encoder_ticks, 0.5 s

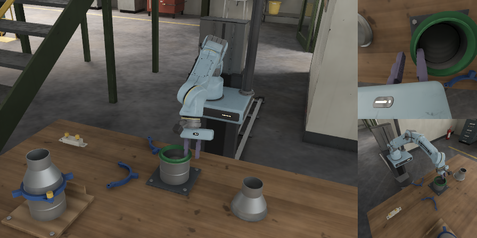R joints -17 58 -18 53 9 53 158, 811 137 105, 42 10 -90, 12 -99 -6, 25. Torso joints 508. Camera 1678 415 706, -83 -30 -46, -35 93 3
1854,2713,1842,2650,2156,2654,3844,25,508

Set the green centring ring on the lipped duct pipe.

1854,2707,1838,2639,2148,2675,3841,25,508
